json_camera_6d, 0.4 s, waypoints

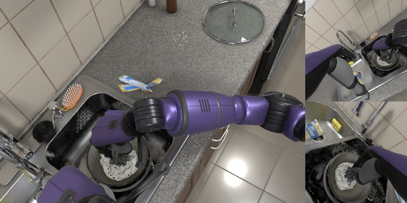R -134 196 1099, 10 52 85, -97 -14 20, 5, tips 33 64 217, 38 103 223, 7 89 218, -22 88 213, -48 92 191. L -144 261 724, 10 52 85, 84 42 -35, 168, tips 26 19 216, 37 -182 218, 7 -183 219, -22 -184 213, -49 -181 180. Camera 1902, -10 -52 -85
{"right": {"position": [-0.134, 0.196, 1.099], "rotation": [-0.228, 0.841, -0.491, -0.968, -0.143, 0.204], "gripper": 0.005, "thumb": [0.033, 0.064, 0.217], "index": [0.038, 0.103, 0.223], "middle": [0.007, 0.089, 0.218], "ring": [-0.022, 0.088, 0.213], "little": [-0.048, 0.092, 0.191]}, "left": {"position": [-0.144, 0.261, 0.724], "rotation": [0.538, -0.745, 0.395, 0.837, 0.417, -0.354], "gripper": 0.168, "thumb": [0.026, 0.019, 0.216], "index": [0.037, -0.182, 0.218], "middle": [0.007, -0.183, 0.219], "ring": [-0.022, -0.184, 0.213], "little": [-0.049, -0.181, 0.180]}}

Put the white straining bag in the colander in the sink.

{"right": {"position": [-0.131, 0.210, 1.121], "rotation": [-0.227, 0.841, -0.491, -0.969, -0.144, 0.201], "gripper": 0.000, "thumb": [0.030, 0.096, 0.205], "index": [0.035, 0.074, 0.212], "middle": [0.007, 0.083, 0.215], "ring": [-0.022, 0.089, 0.213], "little": [-0.048, 0.092, 0.191]}, "left": {"position": [-0.144, 0.261, 0.724], "rotation": [0.539, -0.744, 0.395, 0.837, 0.417, -0.354], "gripper": 0.168, "thumb": [0.026, 0.019, 0.216], "index": [0.037, -0.182, 0.218], "middle": [0.007, -0.183, 0.219], "ring": [-0.022, -0.184, 0.213], "little": [-0.049, -0.181, 0.180]}}
